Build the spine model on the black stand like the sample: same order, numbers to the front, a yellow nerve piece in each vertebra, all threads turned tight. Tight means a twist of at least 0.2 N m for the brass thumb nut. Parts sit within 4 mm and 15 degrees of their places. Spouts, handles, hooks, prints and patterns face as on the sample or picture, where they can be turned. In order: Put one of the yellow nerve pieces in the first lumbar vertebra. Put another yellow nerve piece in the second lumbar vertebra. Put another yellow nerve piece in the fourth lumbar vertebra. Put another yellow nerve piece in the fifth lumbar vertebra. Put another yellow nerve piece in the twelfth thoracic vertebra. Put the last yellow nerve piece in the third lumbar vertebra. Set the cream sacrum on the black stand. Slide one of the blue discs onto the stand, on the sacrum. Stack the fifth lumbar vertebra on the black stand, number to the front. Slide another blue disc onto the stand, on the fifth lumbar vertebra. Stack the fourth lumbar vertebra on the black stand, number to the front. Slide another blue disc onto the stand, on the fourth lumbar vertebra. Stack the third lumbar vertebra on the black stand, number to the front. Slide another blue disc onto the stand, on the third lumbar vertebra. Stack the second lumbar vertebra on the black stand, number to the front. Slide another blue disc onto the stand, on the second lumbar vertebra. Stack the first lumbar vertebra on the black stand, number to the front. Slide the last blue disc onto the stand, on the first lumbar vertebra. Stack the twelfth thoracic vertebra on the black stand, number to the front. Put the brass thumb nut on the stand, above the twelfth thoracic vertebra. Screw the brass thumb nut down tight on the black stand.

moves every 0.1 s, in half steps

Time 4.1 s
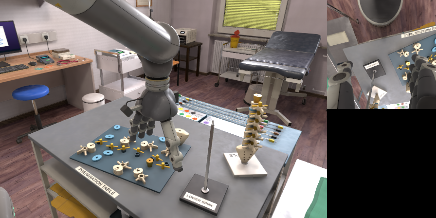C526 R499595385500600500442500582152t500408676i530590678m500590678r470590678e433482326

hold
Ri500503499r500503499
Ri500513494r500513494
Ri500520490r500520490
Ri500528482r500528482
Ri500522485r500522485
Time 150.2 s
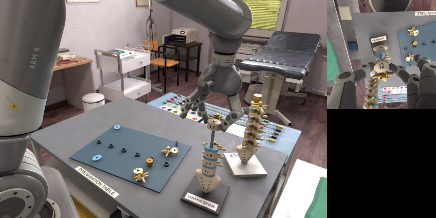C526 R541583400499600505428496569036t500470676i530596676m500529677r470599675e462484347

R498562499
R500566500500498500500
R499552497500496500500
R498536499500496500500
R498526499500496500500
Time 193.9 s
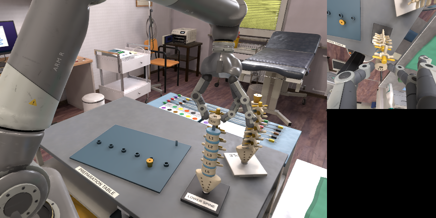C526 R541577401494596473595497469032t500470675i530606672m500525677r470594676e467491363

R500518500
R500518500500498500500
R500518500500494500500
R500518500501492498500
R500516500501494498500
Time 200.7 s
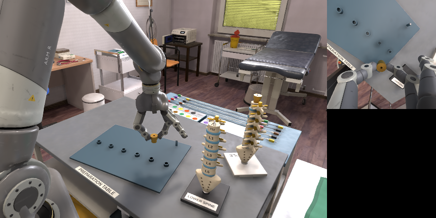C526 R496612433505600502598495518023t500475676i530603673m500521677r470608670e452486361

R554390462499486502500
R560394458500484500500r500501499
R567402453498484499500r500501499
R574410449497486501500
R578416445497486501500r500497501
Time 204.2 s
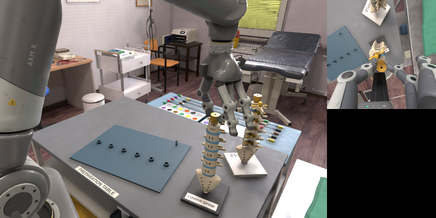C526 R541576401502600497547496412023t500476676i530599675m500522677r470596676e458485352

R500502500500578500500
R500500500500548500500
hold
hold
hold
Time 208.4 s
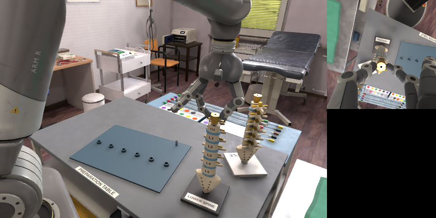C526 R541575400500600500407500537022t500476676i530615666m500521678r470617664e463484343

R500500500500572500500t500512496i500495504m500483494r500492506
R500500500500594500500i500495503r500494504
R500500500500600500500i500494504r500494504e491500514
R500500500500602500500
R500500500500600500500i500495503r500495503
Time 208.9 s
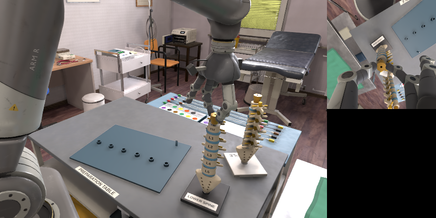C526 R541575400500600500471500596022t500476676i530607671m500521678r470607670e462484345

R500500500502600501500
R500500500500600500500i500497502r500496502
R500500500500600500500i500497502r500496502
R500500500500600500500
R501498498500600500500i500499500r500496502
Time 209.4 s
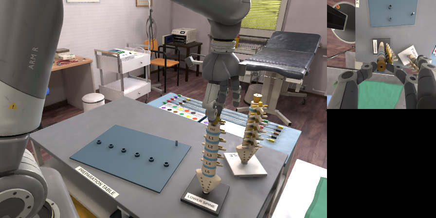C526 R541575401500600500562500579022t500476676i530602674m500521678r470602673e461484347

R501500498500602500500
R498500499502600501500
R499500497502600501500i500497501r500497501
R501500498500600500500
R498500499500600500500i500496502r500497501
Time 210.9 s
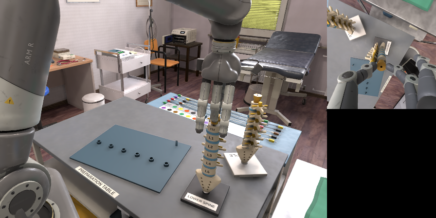C526 R541575400500600500459501409022t500476676i530595677m500521678r470595676e456485353

R497500501499600502500
R497498501500600500500t500506498m500490497
R500498500500600500500t500501500m500499500
R499498502500584500500t500499500m500501500
R499500502500546500500t500498500m500503500
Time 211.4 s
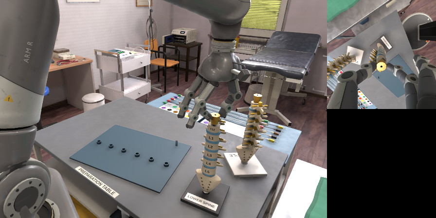C526 R541575401500600500404500470025t500475676i530595677m500523678r470595676e455485356

Rt500496500m500503500
Rm500503500
hold
Ri500512493m500502500r500512494
R500500500500484500500i500517491r500520489
R500500500500444500500i500519489r500520488
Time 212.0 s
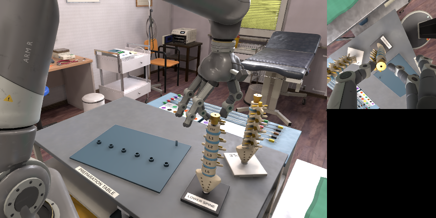C526 R541575401500600500405500468032t500471676i530604672m500527678r470604672e455485356

R501500498500412500500i500516489r500517488
R503500499500402500500i500510492r500512491
R502500501500400500500i500509492r500509493
R500500500500400500500i500507494
R500500500500400500500
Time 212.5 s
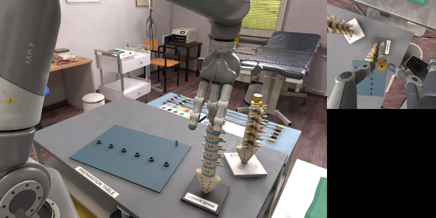C526 R541575401500600500467500406033t500471676i530622659m500527678r470624658e457485353

R501498498500400500500
R500498500500400500500
R500500500500400500500r500501499
R500500500500400500500
R500500500500400500500
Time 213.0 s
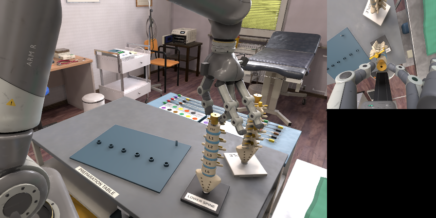C526 R541575401500600500559500419033t500471676i530625657m500527678r470624658e459484351

R500500500500400500500
R500500500500400500500
R500500500500400500500
R501500498500400500500
R498500499500400500500
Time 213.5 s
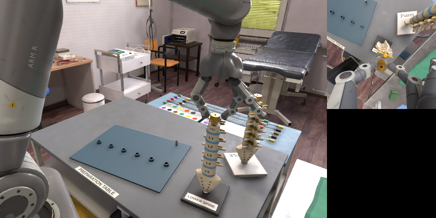C526 R541575401500600500600500502033t500471676i530625657m500527678r470623658e460484348

R500500500500400500500
R500500500500400500500
R500500500500400500500
R500500500500400500500
R501500498500400500500
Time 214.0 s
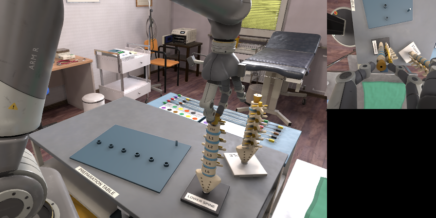C526 R541575401500600500555500583033t500471676i530625657m500527678r470623658e461484346

R501500498500400500500
R500500500500400500500
R500498500498400499500
R500500500498400499500
R500500500500400500500
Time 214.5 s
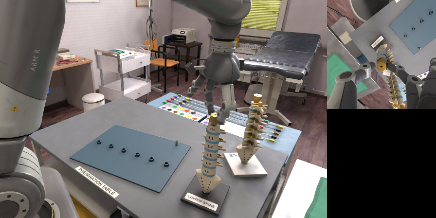C526 R541575401500600500463500593033t500471676i530625657m500527678r470623658e462484345

R500500500500400500500t500505500m500495500
R500500500500400500500t500506500m500494500
R500500500500406500500
R500500500500440500500t500501500m500494500
R500500500500478500500t500504499i500499501m500494498r500501499
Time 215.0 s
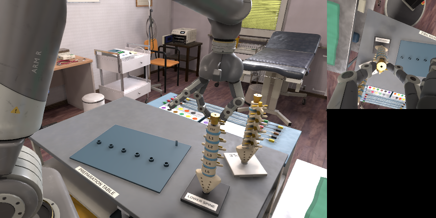C526 R541575400500600500406500535025t500475676i530625657m500523679r470623658e464484343

Rt500508497i500494505m500487495r500497502
Rt500513495i500493506m500482492r500493506
R500500500500506500500i500493506m500483493r500491507
R500500500500540500500i500492506m500482493r500493505
R500498500500578500500t500512496i500492506r500494504
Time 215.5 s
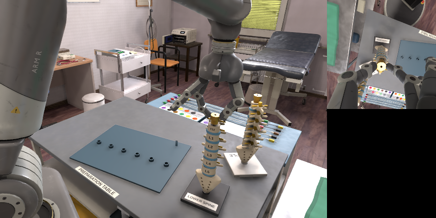C526 R541575401500600500411500545022t500476676i530617664m500521678r470613667e464484343

R500498500500596500500i500492506r500493505
R500498500500600500500i500492505r500492505
R500498500500600500500i500492505r500494504
R500498500500600500500r500498501
R500498500500600500500i500493504r500498501
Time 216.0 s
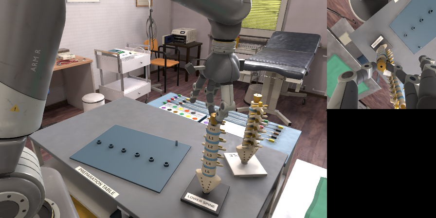C526 R541575401500600500484500599022t500476676i530605671m500521678r470605672e462484345

R500498500500600500500
R500498500500600500500
R500498500500600500500i500497501r500497501
R500498500501600498500
R500498500501602498500i500497501r500497501e488498510
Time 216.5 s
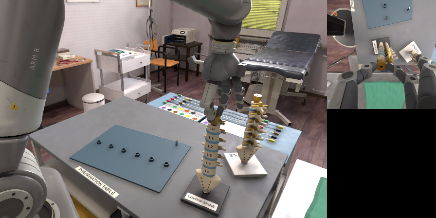C526 R541575401500600500572500570022t500476676i530598675m500521678r470601674e461484347

R500498500502602501500i500496501r500496502
R500498500502600501500r500495502
R500498500500600500500
R500498500500600500500
R500498500500600500500
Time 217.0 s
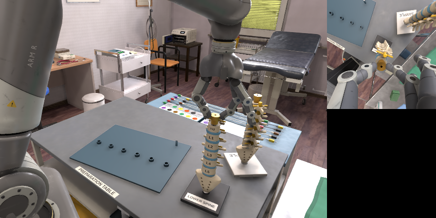C526 R541575400500600500598500481022t500476676i530594676m500521678r470595676e459484349

R500498500500600500500
R500498500502600501500
R499498502502600501500
R499498502500600500500
R499498502500600500500
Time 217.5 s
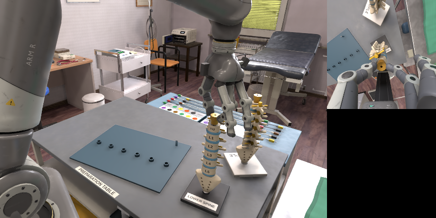C526 R541575400500600500540500408022t500476676i530594676m500521678r470595676e458484351

R500498500500600500500
R500498500500602500500
R500498500500602500500
R500498500500600500500
R500498500500600500500r500499500
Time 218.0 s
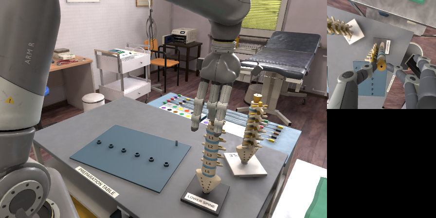C526 R541575400500600500448500415022t500476676i530594676m500521678r470595676e456485354

R500498500500600500500t500505498m500492497
R500498500500600500500t500499500m500500501r500501500
R500498500500578500500t500498500m500502500r500501500
R500498500500536500500t500497500m500502500
Rt500496500m500503499
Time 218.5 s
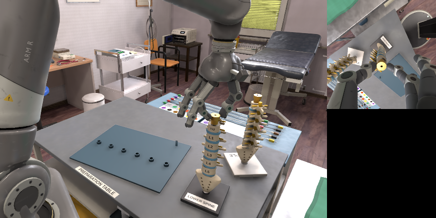C526 R541575401500600500404500472027t500474676i530594676m500524679r470596676e455485356

R500500500500500500500i500502499m500503500r500502499
hold
Ri500514493m500502500r500515492
R500500500500476500500i500517491r500517490
R500500500500436500500i500521488r500516490
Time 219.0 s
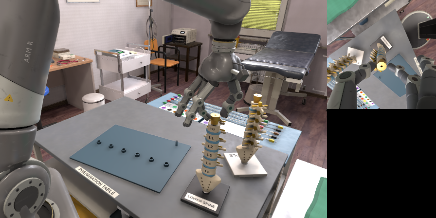C526 R541575401500600500406500465033t500471676i530605671m500527678r470607670e455485356

R500500500500408500500i500515490r500516489
R498500499500400500500i500512491r500512491
R500500500500400500500i500506494r500509493
R500500500500400500500i500505496
R500500500500400500500i500504496r500504496
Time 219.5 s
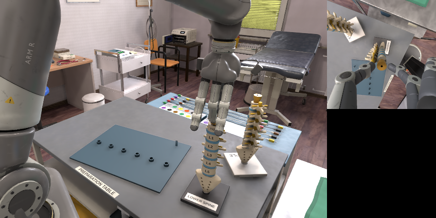C526 R541575401500600500471500404033t500471676i530621661m500527678r470623659e457485353

R500500500500400500500i500505496r500502498
R500500500500400500500
R500500500500400500500r500503497
R500500500500400500500i500501499
R500500500500400500500
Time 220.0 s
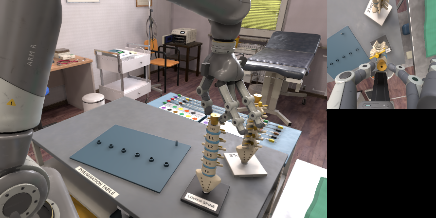C526 R541575401500600500562500422033t500471676i530625657m500527678r470623659e459484351

R501500498500400500500
R501500498500400500500
R500500500500400500500
R500500500500400500500
R498500499500400500500
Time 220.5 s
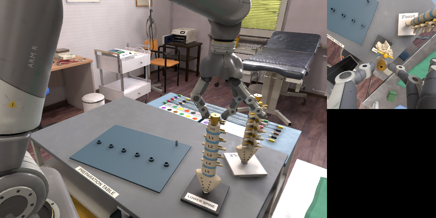C526 R541575401500600500600500506033t500471676i530625657m500527678r470623659e460484348

R498498499500400500500
R500498500500400500500
R500500500500400500500
R500502500500400500500
R500500500500400500500
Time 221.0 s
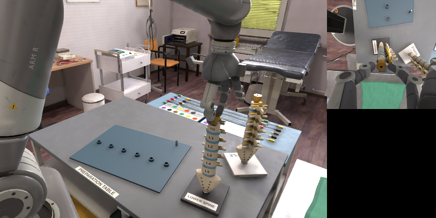C526 R541575401500600500552500585033t500471676i530625657m500527678r470623659e461484346

R500500500500400500500
R500500500498400499500
R501500498498400499500
R500500500500400500500
R500500500500402500500
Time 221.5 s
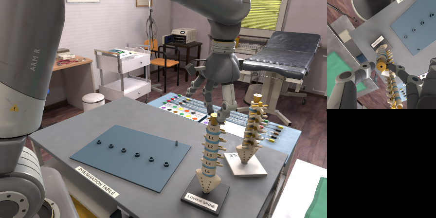C526 R541575401500600500460500592033t500471676i530625657m500527678r470623659e462484344

R501500498500400500500t500505500m500495500r500502498
R500500500500400500500
R500500500500410500500t500505500m500495500
R500500500500446500500t500501500m500495500
Rt500503499m500496499
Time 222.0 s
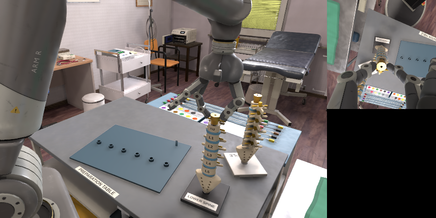C526 R541575400500600500406500534026t500474676i530625657m500523678r470622660e464484343

Rt500507497i500496503m500490496r500500499
Rt500511496i500493506m500484494r500496503
R500500500500510500500t500512496i500493506m500483494r500493506
R500498500500546500500i500492506m500483494r500493505
R500498500500584500500i500492506r500495503
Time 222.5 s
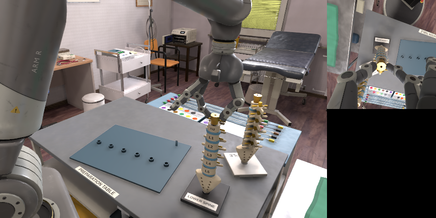C526 R541575400500600500412500548023t500476675i530617663m500521678r470613667e463484343

R500498500500598500500i500492506r500496503
R500498500500600500500i500492505r500493504
R500498500500602500500i500492505r500493504
R500498500500602500500i500492505r500496502
R500498500500600500500i500492505r500496502
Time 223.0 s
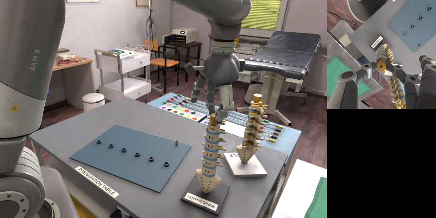C526 R541575401500600500488500599022t500476675i530605671m500521678r470604672e462484345

R500498500500600500500i500493504r500495503
R500498500500600500500i500496502
R500498500500600500500
R500498500502600501500
R500498500502600501500i500498500
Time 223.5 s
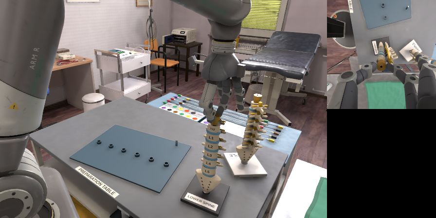C526 R541575401500600500574500567022t500476675i530599675m500521678r470599675e461484347

R498498499500600500500
R498498499500600500500i500497501e489500513
R499498502500600500500
R499498502500600500500
R500498500500602500500
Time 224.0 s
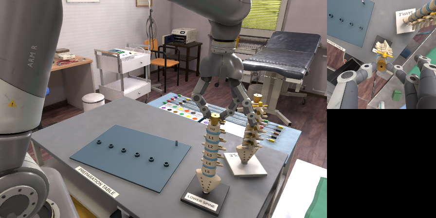C526 R541575401500600500597500477022t500476675i530596676m500521678r470599675e459484350

R500498500500600500500
R499498502500600500500
R500498500502600501500
R500498500502600501500
R499498502500600500500
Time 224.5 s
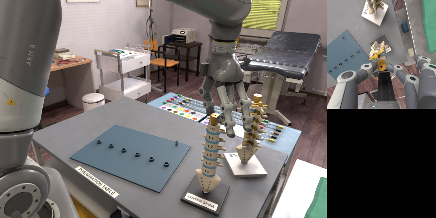C526 R541575400500600500537501407022t500476675i530596676m500522678r470599675e458484352

R499498502500602500500
R499498502500600500500
R500498500500600500500
R500498500500600500500
R500498500500600500500t500509497i500499500m500485494
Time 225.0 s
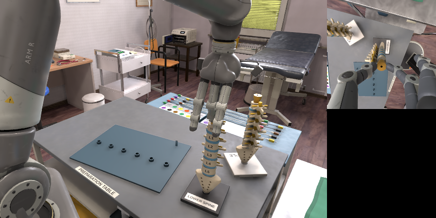C526 R541575400500600500445500417022t500476675i530596676m500522678r470599675e456485354

R500498500500600500500t500504499m500494498
R500498500500600500500t500499500i500501500m500501500
R500498500500570500500t500498500i500501500m500502500
R500498500500528500500t500497500m500503500
Rt500497500m500503500
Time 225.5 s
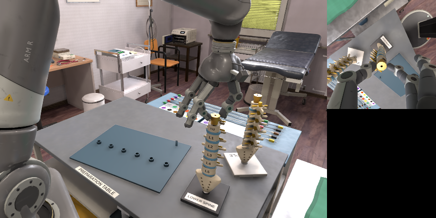C526 R541575401500600500404500472028t500474676i530596676m500525678r470599675e455485357

hold
Ri500511494m500502500r500510494
R498500499500470500500t500499500i500517490r500514491
R498500499500428500500t500499500i500522486r500515490
R500500500500404500500t500499500i500518488r500514490
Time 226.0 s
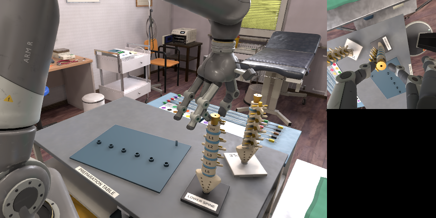C526 R541575401500600500420500440033t500471676i530614665m500527678r470612667e455485355

R500500500500400500500i500512491r500513490
R500500500500400500500i500507494
R500500500500400500500r500506495
R500500500501400498500i500505496
R500500500501400498500i500505496
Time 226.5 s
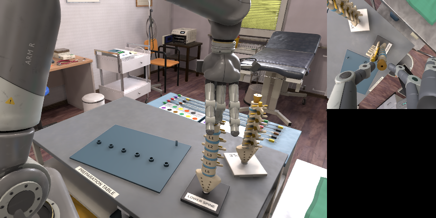C526 R541575401500600500503500400033t500471676i530622659m500527678r470624657e457484352

R501500498500398500500
R500500500500400500500
R500500500500400500500
R498498499498400499500
R500500500500402500500
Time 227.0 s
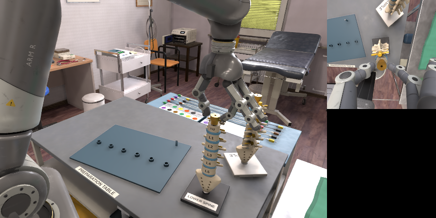C526 R541575401500600500584500446033t500471676i530623658m500527678r470625657e459484350

R500500500500400500500
R501500498500400500500
R500500500500400500500
R500500500500400500500
R500500500500400500500
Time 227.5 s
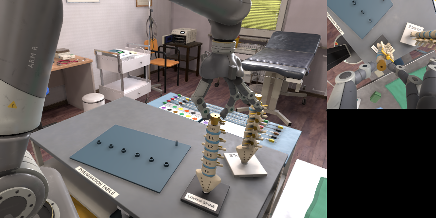C526 R541575401500600500593500538033t500471676i530623658m500527678r470625657e460484348

R500500500500400500500
R500500500500400500500
R500500500498400499500
R501500498499400497500
R500500500500400500500
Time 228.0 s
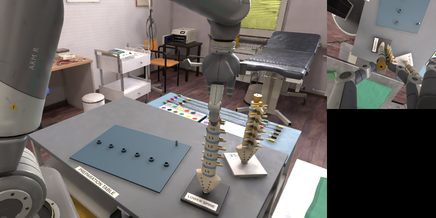C526 R541575401501600500522500598033t500471676i530623658m500527678r470625657e461484346

R500500500500402500500
R501500498502404501500
R499500497504404502500
R501502498504406502500
R502502501504408502500t500505500m500494500
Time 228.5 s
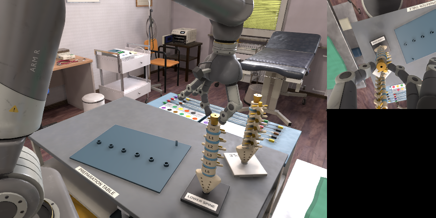C526 R541576400498600502436497576033t500471676i530623658m500527678r470625657e463484344

R502502501502408501500
R500500500500410500500t500505500
R500500500500442500500t500505500m500494500
R500500500500480500500t500504498i500501499m500492497
Rt500515494i500498501m500475490r500496503
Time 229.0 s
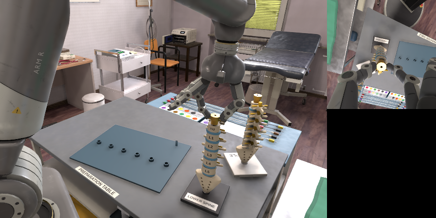C526 R541576400497600502406496533024t500475676i530623659m500522679r470625657e465485343

Rt500526488i500495505m500461479r500493506
R500498500500504500500t500529486i500492506m500457475r500493506
R500498500500530500500t500529486i500492506m500457475r500492506
R500498500500560500500t500529487i500492506m500457476r500492506
R500498500502574501500i500492505r500492506
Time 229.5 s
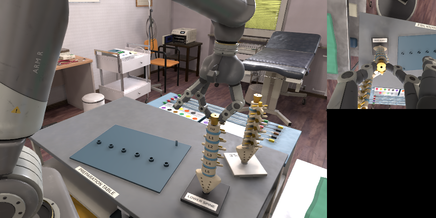C526 R541576400497600502420496560020t500477675i530611668m500520678r470613666e464484343

R500500500502576501500i500493505r500492505
R500500500500576500500i500495503r500492505
R500498500500576500500i500495503r500493504
R500498500500576500500i500498501r500492504
R500498500500576500500i500498501
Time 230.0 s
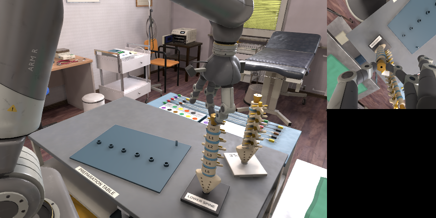C526 R541576400499600504481496598020t500477675i530604673m500520678r470602673e462484344

R500498500500576500500i500498501r500494503
R500498500500576500500r500494503
R500498500500576500500
R500498500502576501500i500498501
R498498499502576501500
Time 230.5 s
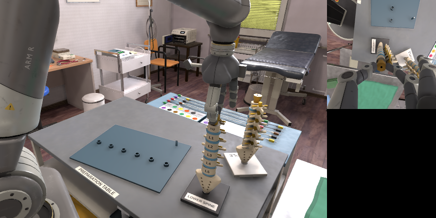C526 R541576400502600504551496586020t500477675i530601674m500520678r470595676e460483344

R498498499500576500500
R499498502500576500500i500498501
R500498500500578500500
R500498500500576500500
R500498500500576500500
